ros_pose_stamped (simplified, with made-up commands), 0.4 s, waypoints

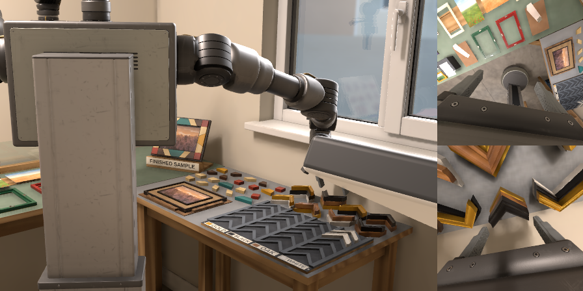R 526 -724 61, 25 -35 -90, 81 58 0, 95. L 587 236 498, 0 0 -100, 0 -100 0, 110. Base. Camera -1146 -184 619, 97 -8 -23, -8 -100 2
right_pose: {position: {x: 0.5264, y: -0.7240, z: 0.0614}, orientation: {x: 0.447, y: 0.867, z: -0.100, w: 0.196}}
right_gripper: {position: 0.0948}
left_pose: {position: {x: 0.5873, y: 0.2357, z: 0.4978}, orientation: {x: 1.000, y: 0.000, z: 0.000, w: 0.000}}
left_gripper: {position: 0.1100}
base: {forward: 0.0000, left: 0.0000, turn_left: 0.000}

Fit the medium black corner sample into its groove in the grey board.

right_pose: {position: {x: 0.5297, y: -0.7306, z: 0.0459}, orientation: {x: 0.446, y: 0.867, z: -0.101, w: 0.197}}
left_pose: {position: {x: 0.5877, y: 0.2357, z: 0.4974}, orientation: {x: 1.000, y: 0.000, z: 0.000, w: 0.000}}
base: {forward: -0.0008, left: 0.0000, turn_left: -0.001}
